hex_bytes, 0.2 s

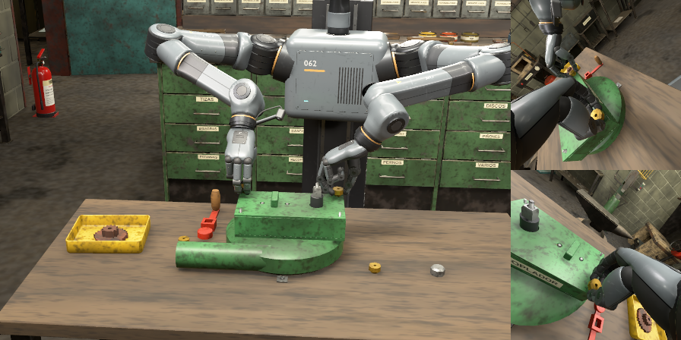R -23 627 1433, 0 100 1, -17 1 -99, 16, tips 16 31 123, 25 65 124, 6 63 124, -14 43 57. L 201 626 1414, 1 100 -1, 97 -1 -24, 16, tips 17 -31 123, 25 -64 124, 6 -63 124, -14 -43 57. Base. Camera 763, 0 38 93, 100 0 0

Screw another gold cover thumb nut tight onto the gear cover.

7FE8048017F8802C96FC58008008008008008008008008008008008008017FA7FF8087F7C91FC4800800800800800800800800800800800800800800800
